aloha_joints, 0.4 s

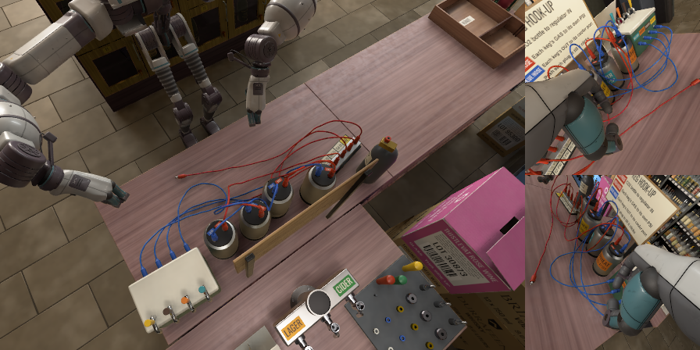R joints 112 73 -63 81 105 -79 -34, 738 -554 328, 0 0 -100, 74 68 0, 11, tips 24 36 133, 26 80 135, 9 55 93. L joints 143 39 -112 116 76 -48 57, 686 -6 247, -4 -6 -100, -86 51 0, 11, tips 24 -36 133, 26 -80 135, 9 -55 93. Torso joints 414. Base. Camera 1219 -384 1184, -31 27 -91, 58 81 4
[2.501, 0.676, -1.962, 2.033, 1.322, -0.841, 0.996, 0.09, 0.024, -0.036, 0.133, 0.026, -0.080, 0.135, 0.009, -0.055, 0.093, 1.950, 1.274, -1.105, 1.415, 1.840, -1.373, -0.601, 0.09, 0.024, 0.036, 0.133, 0.026, 0.080, 0.135, 0.009, 0.055, 0.093, 0.414, 0.000, 0.000, 0.000]

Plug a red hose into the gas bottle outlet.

[2.454, 0.476, -1.923, 1.990, 1.215, -0.892, 1.258, 0.09, 0.024, -0.036, 0.133, 0.026, -0.080, 0.135, 0.008, -0.055, 0.092, 1.950, 1.274, -1.104, 1.414, 1.841, -1.373, -0.601, 0.09, 0.024, 0.036, 0.133, 0.026, 0.080, 0.136, 0.009, 0.055, 0.093, 0.414, 0.000, 0.000, 0.000]
